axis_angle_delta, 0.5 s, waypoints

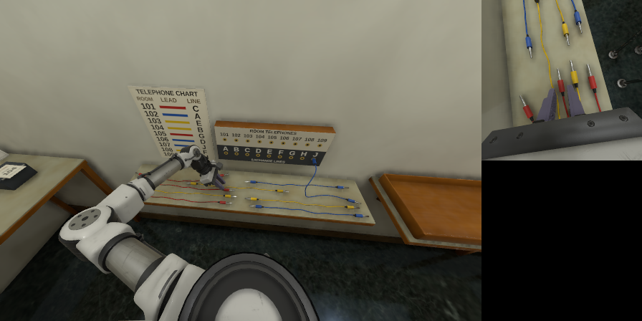R 697 145 54, 1 -49 -87, -100 -1 -1, 22. Base. Camera 250 8 688, 70 7 -71, 10 -99 0

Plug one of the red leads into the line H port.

position: 0.0 -0.9 -3.7; rotation: 1.00 0.07 -0.01 0.2
base: 0.0 0.0 0.0
